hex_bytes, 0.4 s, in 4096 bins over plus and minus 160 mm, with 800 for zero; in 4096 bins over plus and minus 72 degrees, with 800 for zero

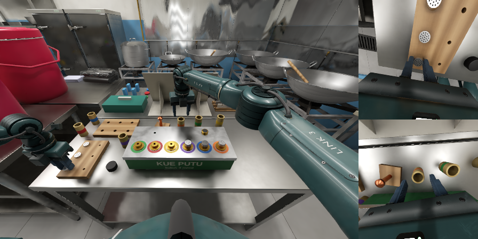R 11 359 510, -1 99 11, 99 -1 16, 58. L -439 428 253, -1 100 1, 100 1 -1, 25. Base. Head 1 38. Camera 467, 0 62 79, 100 0 0

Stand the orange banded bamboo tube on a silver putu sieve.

80080080080080080079383E9C954C800800800FFF800800800800800
